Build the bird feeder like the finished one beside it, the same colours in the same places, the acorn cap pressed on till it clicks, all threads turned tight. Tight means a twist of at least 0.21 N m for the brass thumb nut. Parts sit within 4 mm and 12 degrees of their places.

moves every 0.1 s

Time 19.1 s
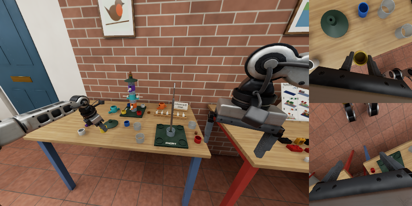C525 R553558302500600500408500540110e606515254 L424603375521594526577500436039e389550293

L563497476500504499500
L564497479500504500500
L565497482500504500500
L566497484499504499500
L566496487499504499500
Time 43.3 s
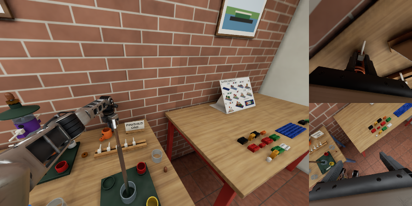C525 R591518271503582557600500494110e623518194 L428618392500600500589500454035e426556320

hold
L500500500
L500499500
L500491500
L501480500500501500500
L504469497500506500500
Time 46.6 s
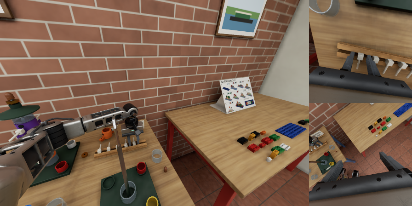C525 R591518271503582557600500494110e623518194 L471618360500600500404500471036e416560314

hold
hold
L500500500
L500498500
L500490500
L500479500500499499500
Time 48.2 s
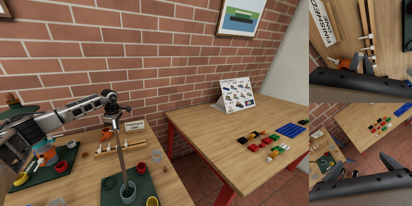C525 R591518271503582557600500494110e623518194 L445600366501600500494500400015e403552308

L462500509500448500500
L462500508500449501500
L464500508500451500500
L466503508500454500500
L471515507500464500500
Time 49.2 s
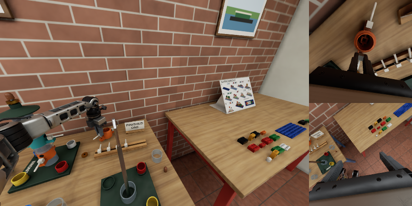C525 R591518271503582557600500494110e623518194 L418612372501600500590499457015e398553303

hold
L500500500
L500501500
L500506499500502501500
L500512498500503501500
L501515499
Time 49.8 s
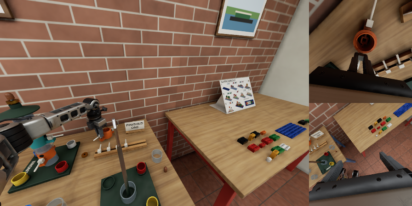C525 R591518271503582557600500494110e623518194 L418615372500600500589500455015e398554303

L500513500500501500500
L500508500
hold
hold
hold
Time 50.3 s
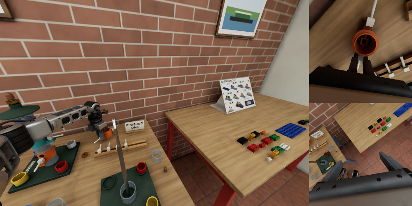C525 R591518271503582557600500494110e623518194 L418619372500600500589500454015e399555303

L500500500500500500521
hold
hold
hold
L500495500
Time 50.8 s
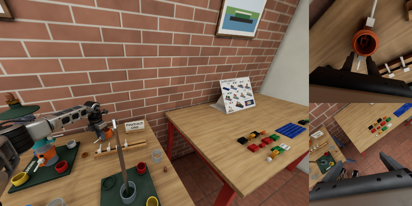C525 R591518271503582557600500494110e623518194 L418619372500600500589500454036e399555303

L500485500
L502477497500499500500
L504472491500497500500
L509476480500493500500
L517487465500488500500
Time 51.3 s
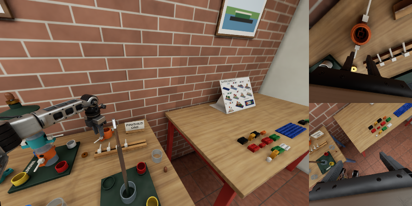C525 R591518271503582557600500494110e623518194 L421607366500600501592501461036e395550300

L524497455499480500500
L529500451499472500500
L530500461500468500500
L527500479500468499500
L521501497499472499500
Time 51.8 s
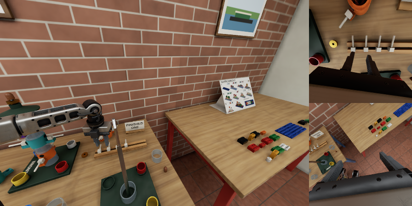C525 R591518271503582557600500494110e623518194 L435606348500600501599500511036e388545292

L515501508499478499500
L508500510500486500500
L503500506500494500500
hold
hold
hold
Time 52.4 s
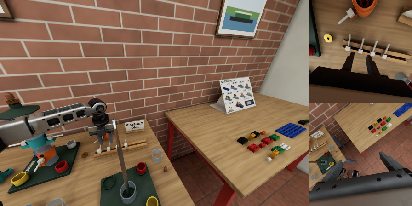C525 R591518271503582557600500494110e623518194 L438606351500600500596500528036e391549296

L500511500
L500522500
L500527500
L500524500
L500516500
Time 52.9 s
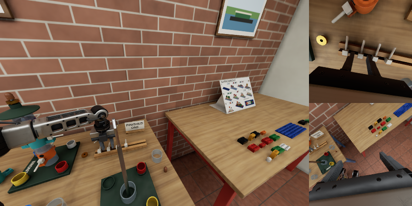C525 R591518271503582557600500494110e623518194 L438616351500600500596500528036e392551296

L500507500500500500472
hold
hold
hold
L500499500
L500490500
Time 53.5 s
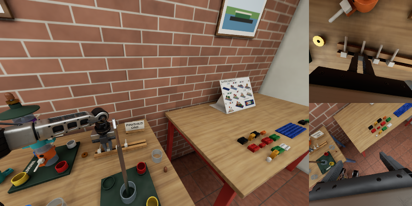C525 R591518271503582557600500494110e623518194 L438618351500600500596500528015e392552296

L500478499
L498461495
L495447488
L489444474
L485449462
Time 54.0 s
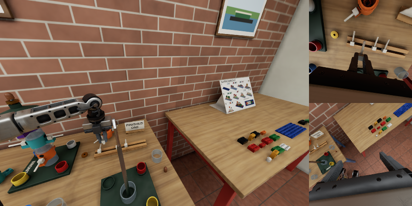C525 R591518271503582557600500494110e623518194 L436599347500600500596500528015e387543291

L480454455
L477456453
L474458454499501499500e486463445
L470460455499502499500
L464462457499504500500
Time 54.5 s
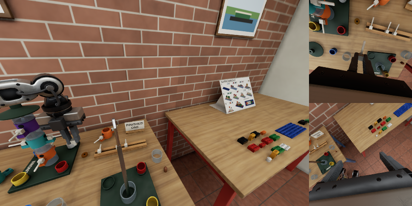C525 R591518271503582557600500494110e623518194 L422573321500600500596500527015e378522264

L460463459499505500500
L454467464499507500500e504492441
L448472469500509500500e506501449
L441481475500511500500e506506460
L436491482499512500500
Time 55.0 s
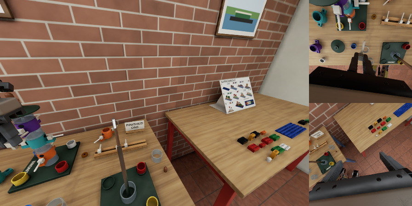C525 R591518271503582557600500494110e623518194 L397557303500600501599499513015e380519234

L434504490499512500500
L434516497500511501500
L436525504500511501500
L438531509500510501500e494512513
L441537513500509501500e492514521
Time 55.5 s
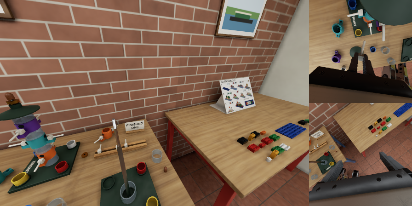C525 R591518271503582557600500494110e623518194 L363565302502600500600498493015e380524233

L444540515500508501500e492514526
L447543516500508502500
L450546516500507502500
L457550513500506502500
L465552509500504501500
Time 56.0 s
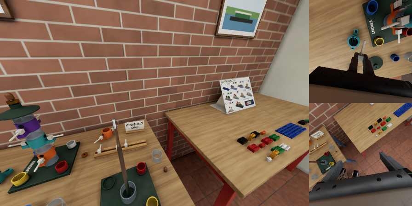C525 R591518271503582557600500494110e623518194 L337589309501600499598499480015e376531249

L477542504501503501500
L488529501
L495515500
hold
hold
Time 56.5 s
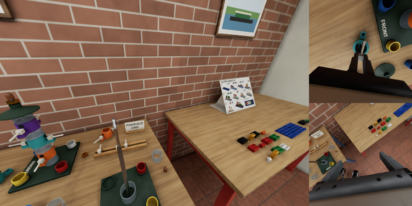C525 R591518271503582557600500494110e623518194 L330602310501600500597500477015e376535255

hold
L502500509
L504501519499499501500e501506515
L506503528499498501500
L506506531
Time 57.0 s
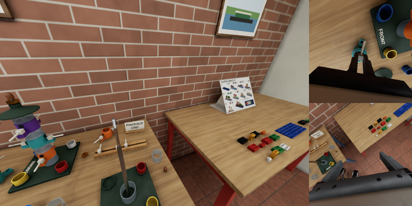C525 R591518271503582557600500494110e623518194 L332603319500600500598500479015e376537262

L504515523
L501525511
L500529503
L500528501
L500521500
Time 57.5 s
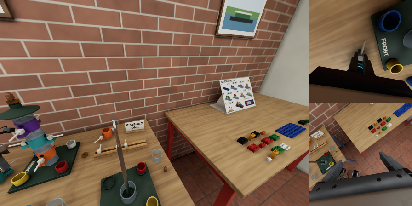C525 R591518271503582557600500494110e623518194 L333616324500600499598500479015e379539272

L500513500500499500500
L500506500
L500502500
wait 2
L500500500500500500521
hold
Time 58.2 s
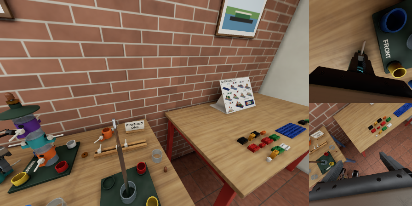C525 R591518271503582557600500494110e623518194 L333619324500600499598500480015e379540274

hold
hold
L500496500
L500488500
L497473501
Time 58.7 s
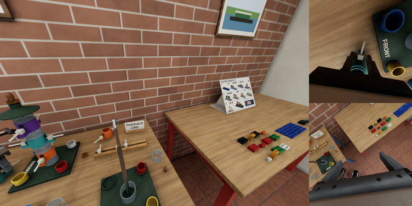C525 R591518271503582557600500494110e623518194 L333616324500600499598500480036e379539272

L493458504499500500500
L489451506498500501500
L488453507497500501500
L497461502496500500500
L511471493496500500500
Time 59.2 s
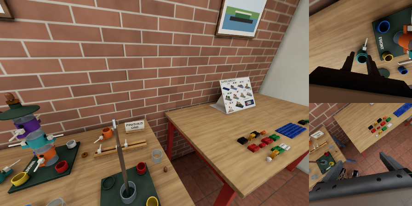C525 R591518271503582557600500494110e623518194 L329593326499600496598500479036e380537276

L519480487496500501530e491498469
L522490485497500501500e492501467
L515505492500500500500
L502519500503500499500
L493525506505500498500
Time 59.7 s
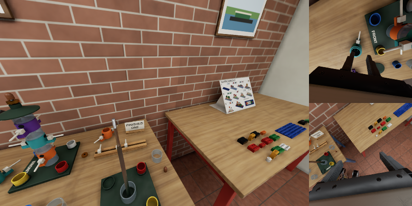C525 R591518271503582557600500494110e623518194 L336592321498600494598501480036e377537264

L490522508505500498500
L491513506504500499500
L496505503
L499501501
hold
hold
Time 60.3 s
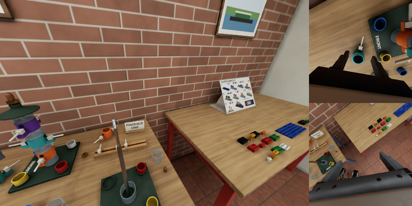C525 R591518271503582557600500494110e623518194 L333598324500600500598500480066e377538267

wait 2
B500500503
B500500513
B500500527
L499500498 B500500542
R499500501 B500500553
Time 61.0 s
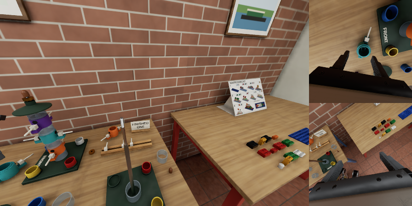C525 R591518271503582557600500494110e623518194 L333598324500600499598500480066e377538267

B500500563
L500500500 B500500569
L499500499 B500500573
B500500574
B500500572
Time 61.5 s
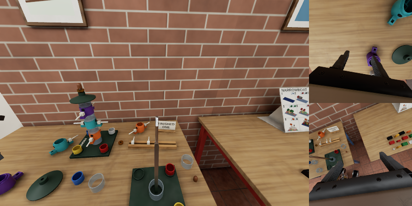C525 R591518271503582557600500494110e623518194 L333598323500600500598500480066e377538267

B500500566
B500500558
L501500501 B500500547
B500500535
L501500501 B500500521
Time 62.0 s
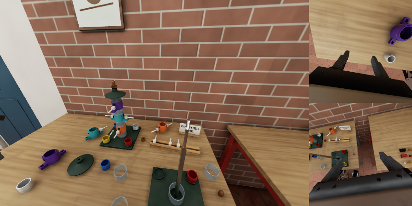C525 R591518271503582557600500494110e623518196 L333598323500600500598500480066e377538265

L501500501
R501500499 L501500502
hold
hold
hold
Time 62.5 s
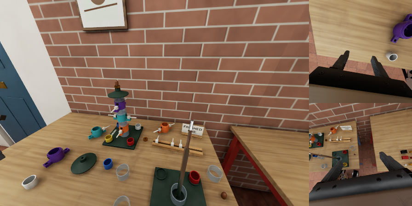C525 R591518271503582557600500494110e623518194 L333598324500600500598500479066e377538267

L509497502502504500500
L520493504504510499500
L537489506506519497500
L552486509508527496500
L562487510510531494500e497504473
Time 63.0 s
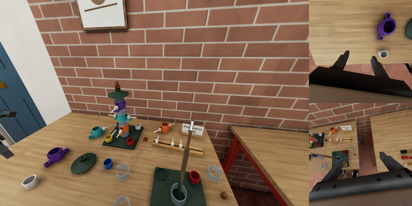C525 R591518271503582557600500494110e623518194 L348594326504600508589500455066e376537257

L566490511510533492500e500508481
L568495510509534491500e500509490
L569499509508534490500e500507498
L570504508507534488500e500506506
L570507508505534488500e501508513
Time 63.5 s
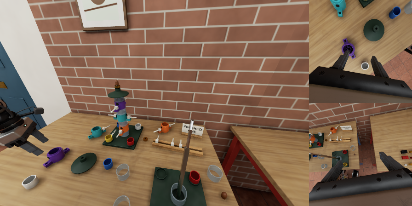C525 R591518271503582557600500494110e623518194 L384591331527595514546500411066e376540252

L568511508504534488500
L567514507503533487500
L565519505501532487500
L563522504499532488500e507498543
L559525503498530489500
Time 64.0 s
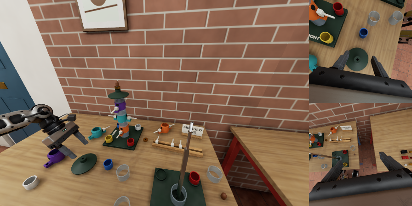C525 R591519271503582557600500494110e623518194 L420601334551586493487500401066e378542269

L553525503497527490500
L538519502498519492500
L523514501499512495500
L510507500
hold
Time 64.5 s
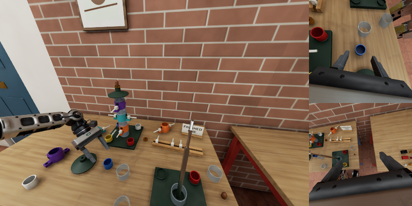C525 R591518271503582557600500494110e623518194 L438609335555579473456500410066e385539287

L500500500500500500500
hold
hold
L503504499
L507509497
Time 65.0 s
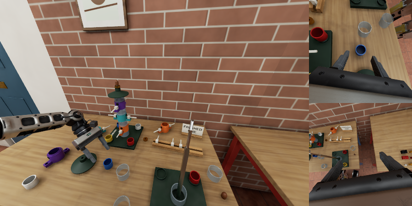C525 R591518271503582557600500494110e623518194 L438610335555579473456500410066e385539287

L512517494
L516522493
L514520493
L509513495
L505507497
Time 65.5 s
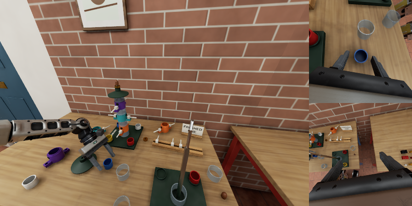C525 R591518271503582557600500494110e623518194 L444619332555579472456500410066e387540290

L503503499500500500468
hold
hold
hold
L500499500
L500491500500500500494
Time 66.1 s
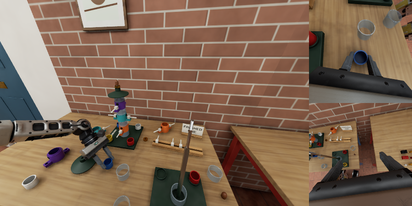C525 R591518271503582557600500494110e623518194 L445620332555579473456500410039e387540291

L500480500
L503467497500502500500
L509459493500504500500
L520466486500508500500
L531480478500512500500
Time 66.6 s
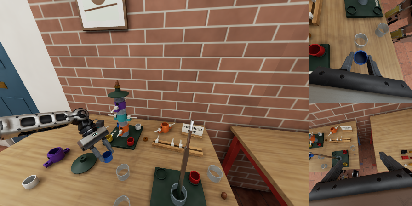C525 R591518271503582557600500494110e623518194 L450604329553579470450500413039e384539286

L542490469499517500500
L549494463499520500500
Re500500500 L553495461500521499500e522493533
L553495461500521499500e530490538
L552495462500522500500
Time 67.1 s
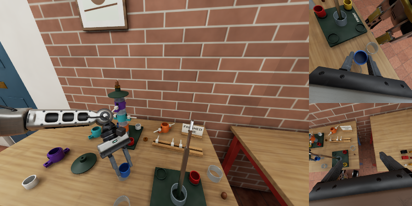C525 R591518271503582557600500494110e623518194 L476600309539579453423500436039e394536301

L552496462500521500500
L548498464500519499500
L542502467499516499500
L533516471499512499500e542505524
L524529474500507499500e536510518
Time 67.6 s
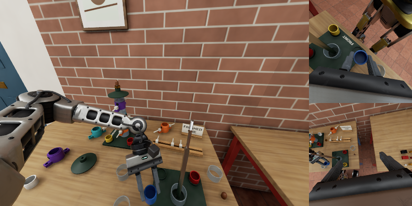C525 R591518271503582557600500494110e623518194 L498600292522579442407499463039e419536319

L514529480500503499500e525510510
L506522488500501500500e514509505
L502513495
hold
hold
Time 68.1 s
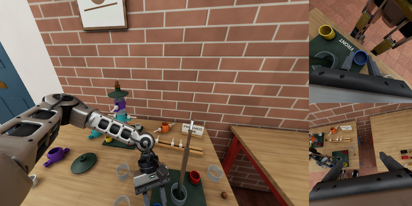C525 R591518271503582557600500494110e623518194 L503611284520579441405500468039e426539322

hold
L499505500
L499511499
L500513499
L500512500501500500500
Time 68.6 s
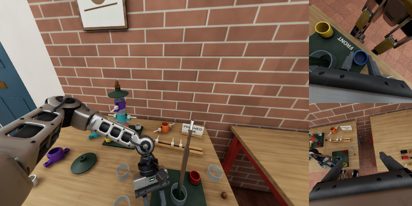C525 R591518271503582557600500494110e623518194 L503615284520579441405500468039e427541322

L500507500
hold
hold
L500502500500500500521
hold
hold
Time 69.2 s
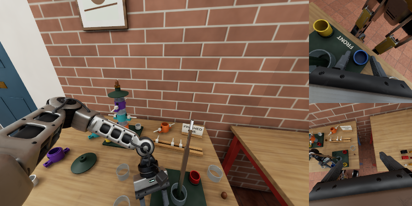C525 R591518271503582557600500494110e623518194 L503617284520579441405500468060e427542323

hold
L499496503
L497489508
L497481517501500500500
L499475527502501500500
